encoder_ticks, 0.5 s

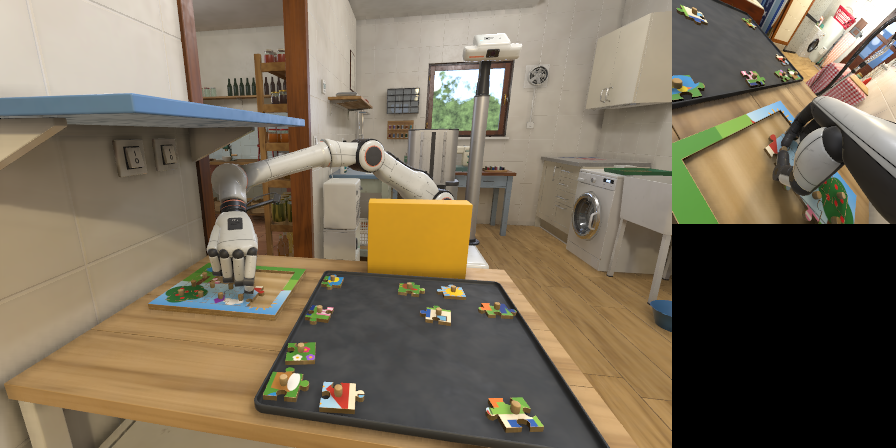R joints 52 52 51 16 86 -113, 625 -476 13, 5 2 -100, 90 43 5, 0, tips 24 51 154, 26 80 157, 9 64 89, -15 61 80, -31 59 72. Torso joints 360. Base. Camera 1303 -128 377, -95 -18 -26, -19 98 -1
2636,2637,2625,2231,3026,758,0,24,51,154,26,80,157,9,64,89,-15,61,80,-31,59,72,360,0,0,2048

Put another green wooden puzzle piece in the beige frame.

2634,2623,2614,2220,3048,759,11,24,44,154,25,89,157,9,63,97,-15,61,84,-31,58,74,360,0,0,2048
